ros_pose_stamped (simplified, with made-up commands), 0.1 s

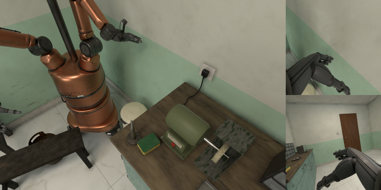R 603 -35 1005, 8 92 -38, 96 3 28, 81, tips 13 -10 103, 18 89 104, 3 90 105, -11 90 102. L 38 496 1061, 2 92 -39, 91 14 39, 81, tips 13 10 103, 18 -89 104, 3 -89 105, -11 -90 102. Camera 978 575 1626, -66 -5 -75, -5 100 -2
right_pose: {position: {x: 0.6029, y: -0.0355, z: 1.0048}, orientation: {x: -0.518, y: -0.648, z: -0.463, w: 0.312}}
right_gripper: {position: 0.0806}
right_thumb: {thumb_x: 0.0125, thumb_y: -0.0103, thumb_z: 0.1033}
right_index: {index_x: 0.0178, index_y: 0.0890, index_z: 0.1043}
right_middle: {middle_x: 0.0033, middle_y: 0.0896, middle_z: 0.1053}
right_ring: {ring_x: -0.0106, ring_y: 0.0899, ring_z: 0.1022}
left_pose: {position: {x: 0.0378, y: 0.4956, z: 1.0612}, orientation: {x: -0.457, y: -0.698, z: -0.468, w: 0.291}}
left_gripper: {position: 0.0806}
left_thumb: {thumb_x: 0.0126, thumb_y: 0.0103, thumb_z: 0.1033}
left_index: {index_x: 0.0178, index_y: -0.0890, index_z: 0.1043}
left_middle: {middle_x: 0.0033, middle_y: -0.0895, middle_z: 0.1053}
left_ring: {ring_x: -0.0106, ring_y: -0.0901, ring_z: 0.1021}

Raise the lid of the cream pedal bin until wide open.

right_pose: {position: {x: 0.6027, y: -0.0355, z: 1.0044}, orientation: {x: -0.518, y: -0.648, z: -0.463, w: 0.312}}
left_pose: {position: {x: 0.0456, y: 0.4941, z: 1.0499}, orientation: {x: -0.441, y: -0.712, z: -0.464, w: 0.289}}
